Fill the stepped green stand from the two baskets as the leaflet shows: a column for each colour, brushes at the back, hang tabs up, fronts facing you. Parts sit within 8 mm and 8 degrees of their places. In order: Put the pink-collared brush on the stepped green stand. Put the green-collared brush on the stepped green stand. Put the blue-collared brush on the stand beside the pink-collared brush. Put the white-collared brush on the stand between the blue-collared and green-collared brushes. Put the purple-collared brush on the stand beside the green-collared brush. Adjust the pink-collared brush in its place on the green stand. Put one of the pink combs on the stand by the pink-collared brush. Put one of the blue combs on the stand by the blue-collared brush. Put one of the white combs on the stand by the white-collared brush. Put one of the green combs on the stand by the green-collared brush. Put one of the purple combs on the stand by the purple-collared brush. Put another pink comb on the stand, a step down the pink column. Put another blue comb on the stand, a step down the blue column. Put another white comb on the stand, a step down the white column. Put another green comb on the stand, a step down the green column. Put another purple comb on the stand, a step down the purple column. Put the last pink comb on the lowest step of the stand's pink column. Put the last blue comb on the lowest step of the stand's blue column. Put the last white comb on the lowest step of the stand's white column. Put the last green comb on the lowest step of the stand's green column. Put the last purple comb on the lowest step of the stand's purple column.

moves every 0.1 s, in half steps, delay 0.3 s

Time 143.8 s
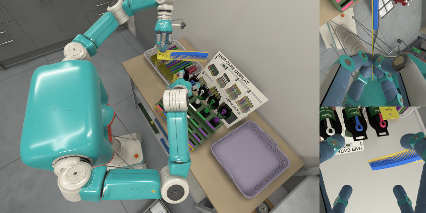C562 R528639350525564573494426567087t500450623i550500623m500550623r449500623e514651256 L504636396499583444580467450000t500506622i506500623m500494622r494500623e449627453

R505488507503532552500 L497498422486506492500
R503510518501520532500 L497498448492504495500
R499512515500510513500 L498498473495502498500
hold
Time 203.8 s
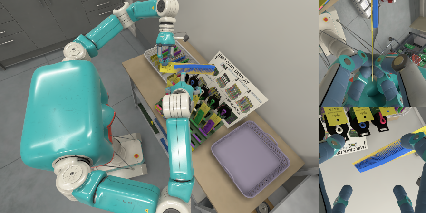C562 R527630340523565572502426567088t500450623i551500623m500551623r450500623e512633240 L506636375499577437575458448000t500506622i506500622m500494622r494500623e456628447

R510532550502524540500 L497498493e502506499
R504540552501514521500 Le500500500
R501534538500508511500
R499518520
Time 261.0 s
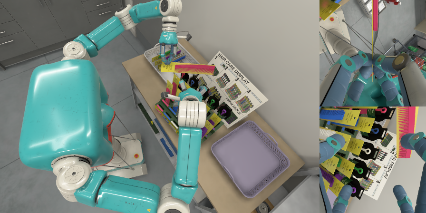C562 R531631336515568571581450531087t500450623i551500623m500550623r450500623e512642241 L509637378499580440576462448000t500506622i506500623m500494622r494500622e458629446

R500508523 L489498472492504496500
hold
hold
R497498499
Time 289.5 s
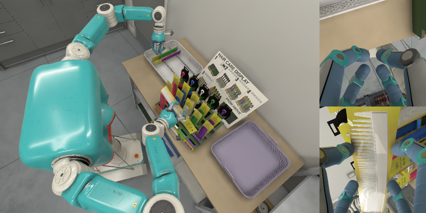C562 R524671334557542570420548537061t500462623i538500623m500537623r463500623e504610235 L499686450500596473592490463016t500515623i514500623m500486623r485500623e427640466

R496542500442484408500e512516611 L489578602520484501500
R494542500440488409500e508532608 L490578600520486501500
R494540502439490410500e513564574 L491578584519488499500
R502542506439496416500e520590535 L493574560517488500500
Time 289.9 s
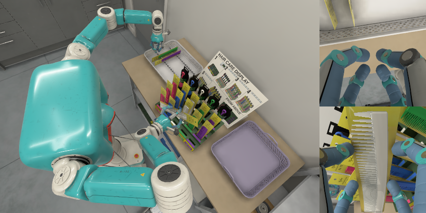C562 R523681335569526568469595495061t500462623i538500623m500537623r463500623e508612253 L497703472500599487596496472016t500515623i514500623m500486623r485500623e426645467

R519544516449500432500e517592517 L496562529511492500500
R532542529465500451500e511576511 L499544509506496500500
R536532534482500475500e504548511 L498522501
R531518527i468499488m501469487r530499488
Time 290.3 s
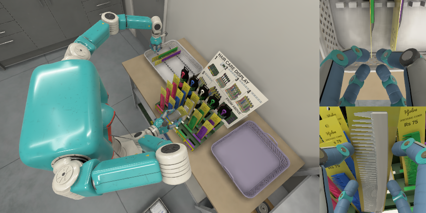C562 R523690336576509564530583452061t500462623i538500623m500537623r463500623e511624269 L495720489500600499598500481016t500515623i514500623m500486623r485500623e428652466

R516506513i468499488m501469487r530499488 L499496498
Ri468499488m501469487r530499488
Ri468499488m501469487r530499488
Ri468499488m501469487r530499488
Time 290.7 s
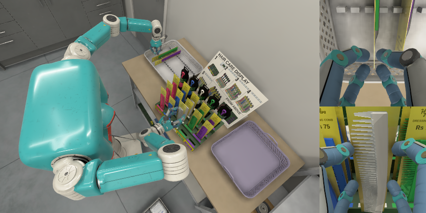C562 R531696342578504563543570443061t500462623i538500623m500537623r463500623e513635271 L495725489500600501598500482016t500515623i514500623m500486623r485500623e429655465

Ri468499488m501469487r530499488
Ri468499488m501469487r530499488
R497498499498500501500i468499488m501469487r530499488 L497500499
R497500497497500503500i468499488m501469487r530499488 L497504497
R497500497497502503500i468499488m502469487r530499488 L497508497
R497500497496502506500i468499488m502469487r530499488 L496508495
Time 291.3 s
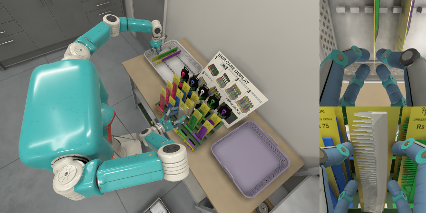C562 R531696342577505563542571443061t500462623i538500623m500537623r463500623e513635272 L496725489500600500598500482016t500515623i514500623m500486623r485500623e429655465

R495500498496500506500i468499488m502469487r530499488 L495508498
R495500498495500504500i468499488m502469487r530499488 L495506498499500498500
R495502498495500504500i468499488m502469487r530499488 L497508497
R497500499497500503500i468499488m502469487r530499488 L497508497
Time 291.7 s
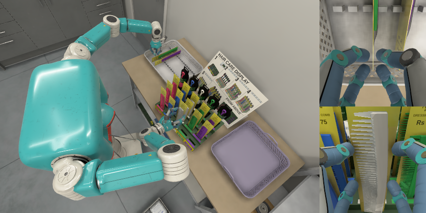C562 R531697341578509562539570441061t500462623i538500623m500537623r463500623e513634271 L495727489500600500598500482016t500515623i514500623m500486623r485500623e429655465

R497502499497500503500i468499488m502469487r530499488 L497508497
R497506499i468499488m502469487r530499488 L496506495
R497506499i468499488m502469487r530499488 L494506496
R497508499i468499488m502469487r530499488 L495506498
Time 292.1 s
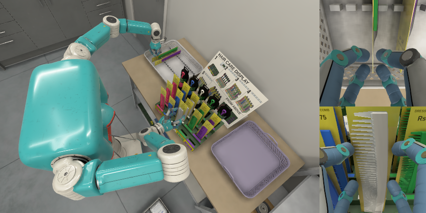C562 R530698341577513562537570439061t500462623i538500623m500537623r463500623e512633271 L495729488501600500598499482016t500515623i514500623m500486623r485500623e428656465

R498508501i468498488m502469487r530499488 L497506499
R498508501i468498488m502469487r530498488 L497508499
R499506498i468498488m502469487r531498488 L495506498
R499506498i468498488m502469487r531498488 L495506498
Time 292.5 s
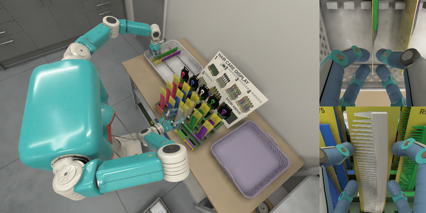C562 R530700341577514562537569438061t500462623i538500623m500537623r463500623e513634271 L494731487501600500598499482016t500515623i514500623m500486623r485500623e428657465

R497506499i468498488m502469487r531498488 L497506497
R498508501i468498488m502469487r531498488 L497506497
R498508501i468498488m502469487r531498488 L497506497
R497508499i468498488m502469487r531498488 L496506500
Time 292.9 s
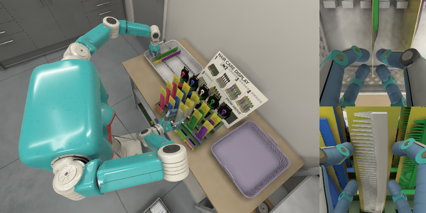C562 R530702341577514562537570438061t500462623i538500623m500537623r463500623e513636271 L493733487501600500598499482016t500515623i514500623m500486623r485500623e428658465

R497508499t500521493i468498488m502469487r531498488 L497504499
R497508499i468498488m502469487r531498488 L497500499
Ri468498488m502469487r531498488
Ri468498488m502469487r531498488
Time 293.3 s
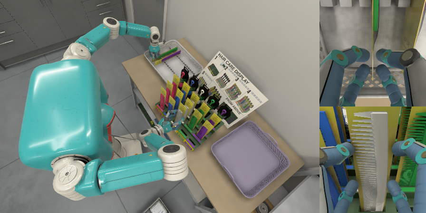C562 R530705341577514562537569438061t500462623i538500623m500537623r463500623e513638272 L493735487501600500598500482016t500515623i514500623m500486623r485500623e428659465

R500498500i468498488m502469487r531498488
Ri468498488m502469487r531498488
Ri468498488m502469487r531498488 Lt500499500i499500500m500501500r502500500
R497506499i468498488m502469487r531498488 Lt500495500i495500500m500504500r505500500
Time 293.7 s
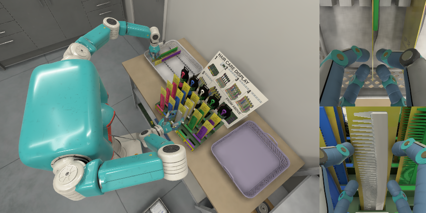C562 R530706341577514562537569438061t500462623i538500623m500537623r463500623e513640272 L493735487501600500598499482016t500515623i514500623m500486623r485500623e427659465

R497520499502502499500i468498488m502469487r531498488 L500498500r505500500
R497526499i468498488m502469487r531498488 Lt500495500i495500500m500504500r506500500
R498522501t500519494i471498490m502471489r528498490 Lt500495500i495500500m500505500r506500500
R498512501t500509498i486499497m501486497r513499497 L500496500t500495500i495500500r506500499
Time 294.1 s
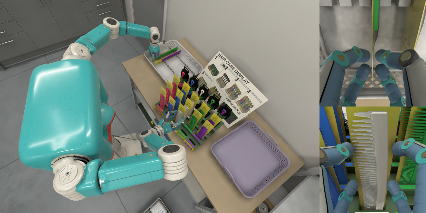C562 R530707341577514562537570438061t500462623i538500623m500537623r463500623e513640272 L493735487501600500598499482012t500512623i512500623m500488623r487500624e427659465

R497504499t500499500i500500501m500501500r499500500 Lt500497500i498500500m500505500r506500499
Rt500498500i502500500m500502500r498500500 Lt500495496i491500494m500508495r510500494
Rt500498500i503500500m500504500r497500500 Lt500487490i479500485m500520486r521500485
Rt500497500i503500499m500505500r495500500 Lt500480485i471500476m500528476r530500475
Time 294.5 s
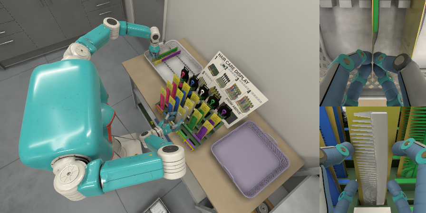C562 R530712341578513561536570438062t500462623i539500623m500537623r463500623e512645273 L493735487501600500598499482004t500508624i509500624m500491624r492500624e428659464

Rt500492500i508500499m500510500r490500500 Lt500480486i471500477m500528477
R487496488t500490500i509500499 L497480499i472500478
R469496475t500498500i501500500m500502500r498500500e505512474 L497456499m500527479
R458478462508500510500t500496500i504500500m500505500r495500500e509506450 L498430501500502500500
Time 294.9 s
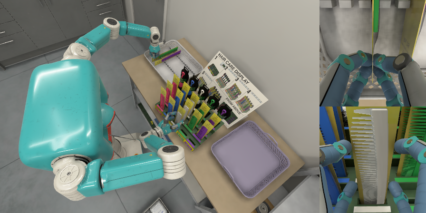C562 R530712341578513561536570438069t500458623i543500623m500541623r460500623e512646273 L493735487501600500598499482000t500506622i506500622m500494622r494500623e428659464

R457452459520502525500t500498500 L499414498
R474434465536504544500 L500392494498502501500
R496428478548506561500 L500374483496502500500
R508424486554510570500 L503366467493504498500
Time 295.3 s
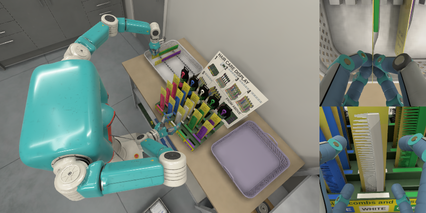C562 R523709335577515562532574441083t500451623i548500623m500547623r453500623e513647268 L493725487500600500598500481000t500506622i506500622m500494622r494500623e426655466

R510424488555514573500e487450407 L503372450489508500500
R510424488553516574500e480448411 L505380432485512501500
R510426488551518573500 L506390419481514501500
R510426488549520574500 L508396412480516499500
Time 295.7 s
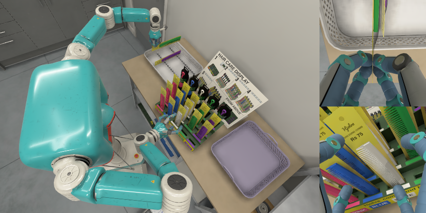C562 R523694331572527564489595472087t500449623i551500623m500550623r450500623e514637249 L494699482501600496598498478000t500506622i506500622m500494622r494500623e423644468

R510426488548522576500 L507398410480516497500
R510426488546526577500 L506400408478516498500
R510428488541528576500 L506400408478516498500
R512428487539530577500 L507404405479516495500
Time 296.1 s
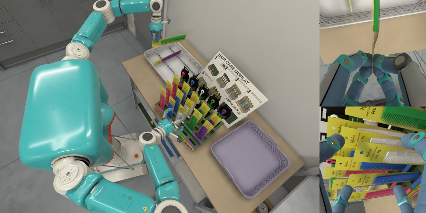C562 R525679328563539567438577513087t500449623i551500623m500550623r450500623e508627231 L495676464500599483595494468000t500506622i506500622m500494622r494500623e424636467

R512426487538532578500 L507410399479516495500
R510428486536534578500e463448475 L509416392479514495500
R510428488533536577500 L509426388476514494500
R510428488529538579500 L510438383476516494500
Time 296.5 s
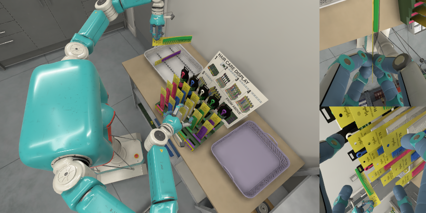C562 R528664325552550570415523547088t500449623i551500623m500550623r450500623e500618219 L497655443500595468590486459000t500506622i506500622m500494622r494500623e429631465

R509428490528540579500 L510448379478516493500
R508432499526542582500 L510460372478514491500e540492476
R506436511525544583500 L509470369478514491500e540502476
R504442528521544584500 L509482369479512491500e549510471
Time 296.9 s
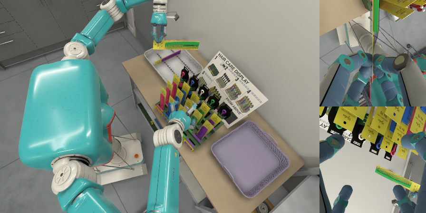C562 R530648323539559571436463567088t500449623i551500623m500550623r450500623e493608215 L499641418499588453584475452000t500506622i506500622m500494622r494500623e437628461

R503448544518546583500 L510492368479512491500e548514469
R501458553513548581500 L511498374480512492500
R497460561510546577500 L510496383482510492500
R497472565508542572500e518480572 L505498406485508493500
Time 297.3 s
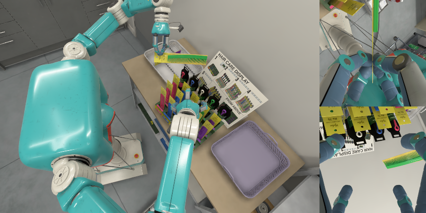C562 R532635327524565572495427568088t500449623i551500623m500550623r450500623e493604219 L502635389499580440577462448000t500506622i506500622m500494622r494500623e447628455

R499484566506538562500 L503498433489504493500
R500498558503528544500 L499498464494502496500
R500510545500516523500
R499510526500508511500 L499496496
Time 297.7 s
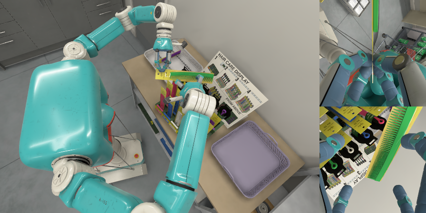C562 R532629340510569571556437554088t500449623i551500623m500550623r450500623e498599234 L504635366498573431571453448000t500506622i506500622m500494622r494500623e458631447

R497504510
hold
hold
R495512515502502499500
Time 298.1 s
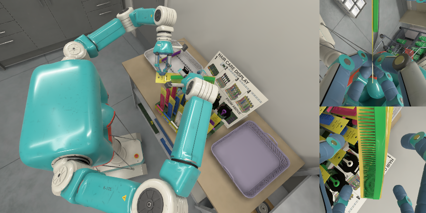C562 R532630349505570571572448546088t500449623i551500623m500550623r450500623e501599244 L504635363499572430570451448000t500506622i506500622m500494622r494500623e459631445

R490528531501504502500
R490532536501504502500
R494524530t500506500i495500500m500496500r505500500
R496514518i494500500m500495500
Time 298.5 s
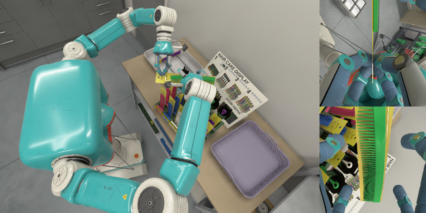C562 R532633351506570572572447545088t500449623i551500623m500550623r450500623e501599244 L504635363499572430570451448000t500506622i506500622m500494622r494500623e460631445

R498504507500500500500m500495500r506500500
Rt500505500i494500500m500495500r505500500
Rt500505500i495500500m500495500r505500500
Rt500505500i495500500m500495500r505500500
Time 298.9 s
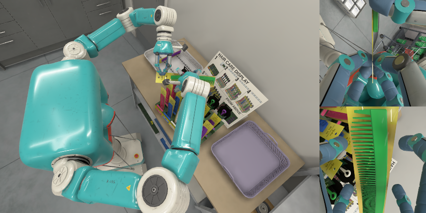C562 R531638356507570572573448544079t500454623i547500623m500547623r454500623e503601249 L504635363499572430570451448000t500506622i506500622m500494622r494500623e460631445

Rt500505500i495500500m500495500r505500500
Rt500501500i499500500m500495500r505500500
Rt500503500i495500500m500494500r505500500 Lt500486491i478501485m500521485r523501484
Rt500513497i481500496m500482496r518500496 L498496501t500495497i492500495m500508495r508500495
Rt500522493i469500490m500470490r530500490 Lt500501500i501500500m500499500r499500500
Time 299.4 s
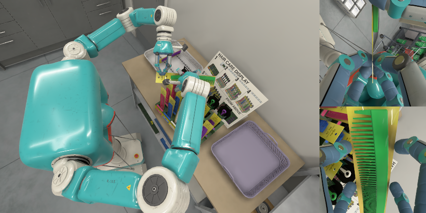C562 R531638356507570571573448544068t500459623i542500623m500541623r459500623e503601250 L504635363499572430570451449000t500506622i506500622m500494622r494500623e459631445

Rt500524492i466500488m500467487r534500487 L497496503t500502500i502500500m500498500r498500500
R496498495m500468488e497494497 L498492505t500503500i503500500m500497500r497500500
R491502476t500522493r532500488e493492477 L498480518t500503499i503500499m500497499r497500499
R484506451500500500500 L498468535t500505500i505500500m500495500r494500499
R478514423501506502500 L497482561505498502500
R475526405502514506500 L497506582510494505500t500503501r496500501
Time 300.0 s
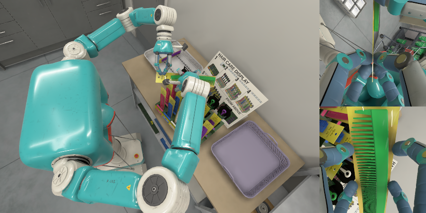C562 R531638356507570571573448544062t500462622i539500622m500538622r462500622e502600250 L504635364499572430570451448005t500509623i509500623m500491623r491500623e459631445

R480540413508532510500e460486415 L496538593515490507500m500498501
R487550432512546515500e454470447 L495560589518490508500
R492538462510538515500e467472476 L495552566513492506500
R499522485508522510500e484480497 L497530537508496504500
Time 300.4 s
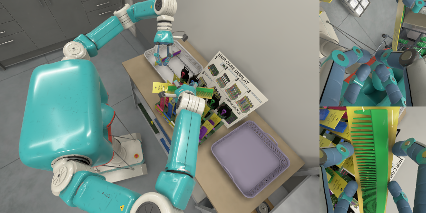C562 R527642341509569572576449540062t500462622i539500622m500538622r462500622e498599234 L504632376499574433572454448014t500514622i513500623m500486622r486500622e455630449

R502514495507516506500 L500518522505498502500i501500500
R502512495505514507500 L501514519505498502500
R499512496505514507500 L497514520505498502500
R500512496506514504500 L497514520504496500500
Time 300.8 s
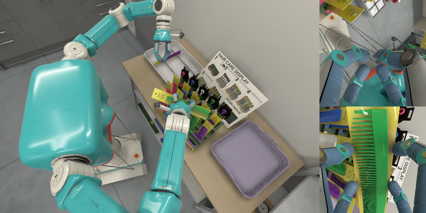C562 R526650332522565573588454514062t500462622i539500622m500538622r462500622e491594227 L503643391499580440577462449016t500514623i514500623m500485623r485500623e448632455

R500512496506514504500e476458533 L496514518504496500500
R496514495505514507500e490482519 L497514520505498502500
R499512496505514507500e514522486 L498516522505498502500
R504518492510520509500e541572455 L500524528505496502500
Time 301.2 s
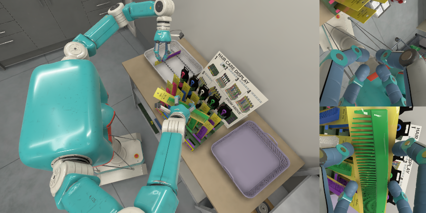C562 R527653331527563573591458503062t500462622i539500622m500538622r462500622e488589230 L504647395499582442579465449016t500515623i515500623m500485623r485500623e446633457

R509524490517528511500e550598445 L499532539508494504500
R509526490519532510500 L498538546510494505500
R505528492521534511500 L496540551512494504500
R505540490530540517500 L494550564514490503500
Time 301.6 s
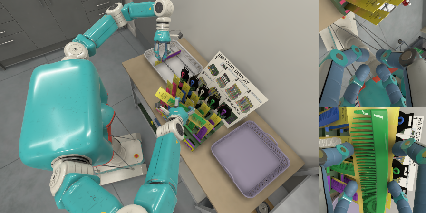C562 R527657330531561573593464491062t500462622i538500622m500538622r462500622e491593229 L503651401499584445580468450016t500515623i515500623m500485623r485500623e444634458

R507550485537544520500 L497562578517488504500
R509548484539542519500 L498562573515490505500
R507540489536532516500e512608481 L497550561512492504500
R504534492533526513500 L496542553511492502500
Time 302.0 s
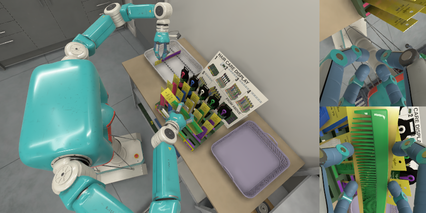C562 R529665328544553572589477462062t500462622i538500622m500538622r462500622e499614220 L503661413500588453584475452016t500515623i515500623m500485623r485500623e439636461

R504532492530526512500 L496540551511492502500
R505536490533524513500 L496544553512492504500
R505538490537522514500 L498546556512492504500
R507540489537524514500 L496546559511492502500
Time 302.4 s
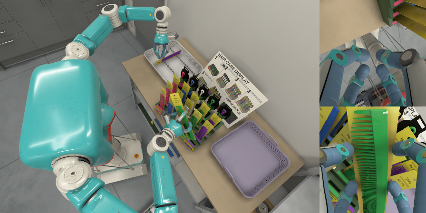C562 R531675325557540572578502437062t500462622i538500622m500538622r462500622e502639216 L503673427500592462588482456016t500515623i515500623m500485623r485500623e434639463

R509544490544524515500 L497552565513490501500
R514548493553524516500 L497562578518488502500
R523550500553524516500 L496570587520486503500
R535544515550520513500 L496576591520484503500
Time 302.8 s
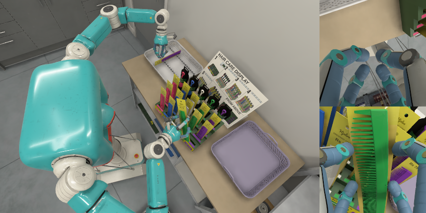C562 R532683323566528569564527428062t500462622i538500622m500538622r462500622e494673214 L503683439499595469591488460016t500515623i515500623m500485623r485500623e432641465

R538534526540514511500e414596590 L496580593520484501500
R531522527528508507500e442560579 L497580595520486501500
R520512518516504503500e466532553 L497578584519486499500
R507504508507502502500 L497578567517488500500
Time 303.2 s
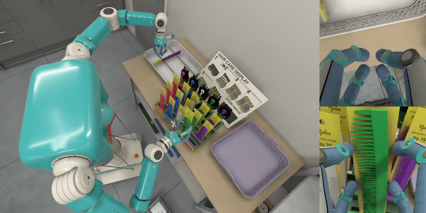C562 R538693324575511565547560436062t500462622i538500622m500538622r462500622e471708225 L502699458500598483595495469016t500515623i515500623m500485623r485500623e430645465

R500498500 L497570544513490500500
L499556520508494499500
L499536503
L499514498
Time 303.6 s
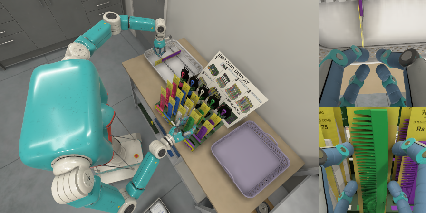C562 R543697328577505563542570443062t500462622i538500622m500538622r462500622e463716237 L502717476500600495598499478016t500515623i515500623m500485623r485500623e432652464

hold
hold
hold
hold
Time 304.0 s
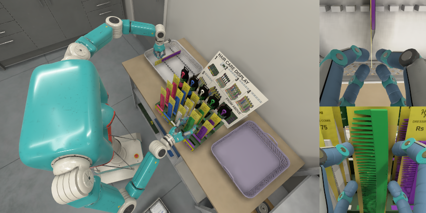C562 R543697327577505563542571443062t500462622i538500622m500538622r462500622e463716237 L502725479500600499598500481016t500515623i515500623m500485623r485500623e433656463

R497498499 L497498499
R496500500 L496502500
R496504500500502500500e479512512 L493506498502500499500
R494504500e475514518 L493508498
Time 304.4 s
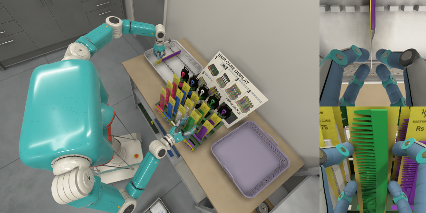C562 R543697327577505563542571443062t500462622i538500622m500538622r462500622e463716237 L502725479500600499598500481016t500515623i515500623m500485623r485500623e433656463

R493504498e477512513 L495508498
R493504498i468499488m500469489r532499488 L495508498
R495506498499502498500i468499488r532499488 L495508498
R497506499i468499488r532499488e481508513 L496508500
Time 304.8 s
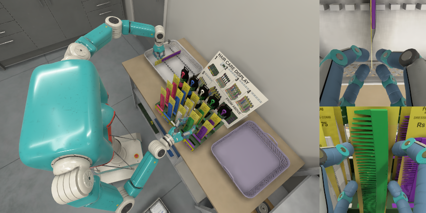C562 R542698327578505563542571443062t500462622i538500622m500538622r462500622e460718239 L501727479500600500598500481016t500515623i515500623m500485623r485500623e432657463

R498508501i468499488r532499488e481508513 L495508498
R498508501i468499488r532499488e486506509 L495508498
R499506498i468499488r532499488e488506509 L495506498
R499506498i468499488r532499488e486506509 L497506497501500502500
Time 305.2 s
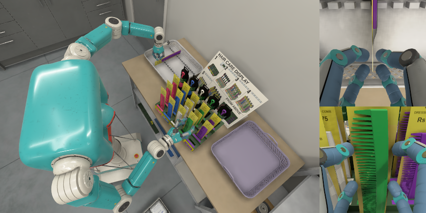C562 R541700327578504562542570442062t500462622i539500622m500538622r462500622e456720241 L500729478500600500598500481016t500515623i515500623m500485623r485500623e432658463

R498508501i468499488r532499488e486504509 L497506499
R500508500i468499488r532499488e488504509 L497506499
R499506498i468499488r532499488e488504509 L495508498
R499506498i468499488r532499488e488504507 L495508498
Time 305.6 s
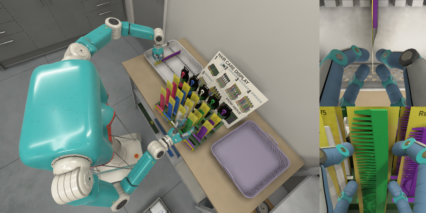C562 R541702327578504562542570442062t500462622i539500622m500538622r462500622e453721243 L500732478500600500598500481016t500515623i515500623m500485623r485500623e431658463

R499508498i468499488r532499488e489504506 L497506497
R500510500500500500500i468499488r532499488e490504508 L497506497
R500508500i468499488r532498488e490504508 L497504499
R497506499i468498488r532498488e490502508
